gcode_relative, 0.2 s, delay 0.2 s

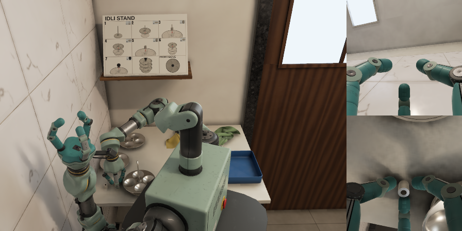R 463 -205 18, 0 0 -100, -98 -20 0, 26, tips 0 -21 146, 18 10 146, -18 11 147. L 262 162 610, -26 14 96, 4 -99 15, 40, tips 0 28 146, 24 -14 147, -24 -14 146. Base. Camera -175 584 959, 34 -79 -51, -92 -39 -2

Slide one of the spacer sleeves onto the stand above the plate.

T1 G91 G1 X0.0 Y0.0 Z0.0 A0.0 B0.0 C0.0 S17.6
T1 M100 (thumb) 0.0 3.8 0.1
T1 M100 (index) -4.4 -2.1 -0.1
T1 M100 (middle) 5.3 -3.3 -0.1
T2 G91 G1 X0.0 Y0.0 Z0.0 A0.0 B0.0 C0.0 S40.3
